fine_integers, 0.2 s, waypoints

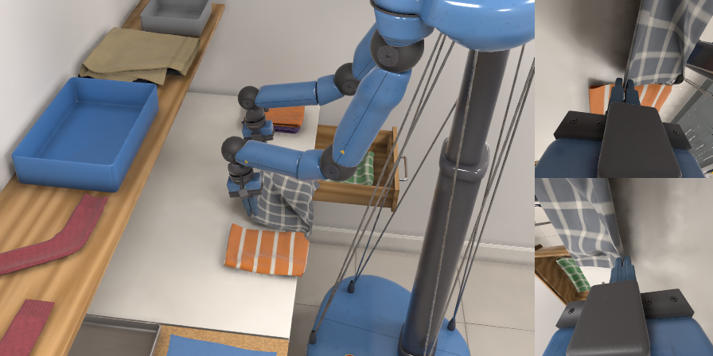R 495 -145 819, -22 -4 -97, 95 20 -22, 2. L 438 129 819, -22 -5 -97, -95 -20 23, 7. Base. Camera -54 1507 2083, 24 -75 -62, -95 -32 2
49473,-14514,81905,-18847,-23186,2600,245,43794,12871,81886,22933,-18613,-2137,748,0,0,0

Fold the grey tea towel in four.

50768,-14301,79861,-18915,-23170,2571,0,45033,13178,79917,22951,-18708,-2083,589,-16,13,-1
